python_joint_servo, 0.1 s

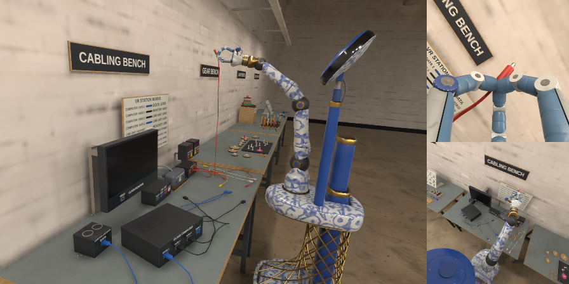R joints 19 0 19 56 29 28 36, 590 51 824, 96 22 15, 11 -86 50, 0, tips 0 -9 134, 5 3 131, -7 6 135. Torso joints 529. Base. Camera 106 1548 702, 29 -92 -24, -95 -32 6
arm.servo_j([0.337, 0.008, 0.331, 0.974, 0.500, 0.484, 0.625])
arm.gripper.move(0.000)
arm.move_thumb(0.000, -0.009, 0.134)
arm.move_index(0.005, 0.003, 0.131)
arm.move_middle(-0.007, 0.006, 0.135)
torso.move(0.529)
base.move(0.000, 0.000, 0.000)

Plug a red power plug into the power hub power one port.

arm.servo_j([0.286, 0.029, 0.354, 0.953, 0.170, 0.454, 0.899])
arm.gripper.move(0.014)
arm.move_thumb(0.000, 0.010, 0.118)
arm.move_index(-0.014, -0.008, 0.112)
arm.move_middle(0.016, -0.009, 0.110)
